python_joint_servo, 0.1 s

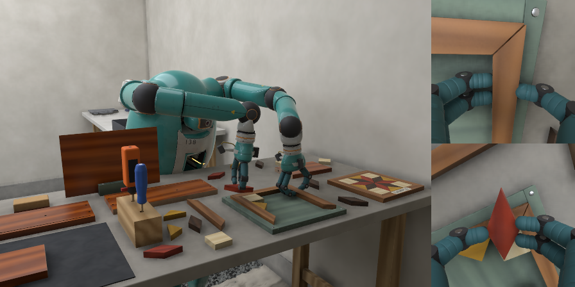R joints 100 51 -82 87 94 -87 -85, 521 -159 65, -7 -11 -99, -79 61 -1, 29, tips 0 -25 130, 12 21 131, -12 21 131. L joints 103 22 -87 50 -90 82 125, 599 40 13, 3 14 -99, 26 95 14, 23, tips 0 22 129, 12 -18 130, -12 -18 130. Torso joints 447. Base. Camera 1235 -932 432, -71 67 -21, 69 72 -1
right.servo_j([1.748, 0.882, -1.438, 1.518, 1.632, -1.524, -1.480])
right.gripper.move(0.029)
right.move_thumb(0.000, -0.025, 0.130)
right.move_index(0.012, 0.021, 0.131)
right.move_middle(-0.012, 0.021, 0.131)
left.servo_j([1.791, 0.377, -1.527, 0.881, -1.576, 1.424, 2.189])
left.gripper.move(0.023)
left.move_thumb(0.000, 0.022, 0.129)
left.move_index(0.012, -0.018, 0.130)
left.move_middle(-0.012, -0.018, 0.130)
torso.move(0.447)
base.move(0.000, 0.000, 0.000)

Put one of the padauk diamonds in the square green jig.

right.gripper.move(0.014)
right.move_thumb(0.000, -0.013, 0.123)
right.move_index(0.012, 0.011, 0.126)
right.move_middle(-0.012, 0.011, 0.126)
left.servo_j([1.790, 0.377, -1.527, 0.879, -1.576, 1.424, 2.188])
left.gripper.move(0.008)
left.move_thumb(0.000, 0.016, 0.128)
left.move_index(0.012, -0.012, 0.127)
left.move_middle(-0.012, -0.012, 0.127)
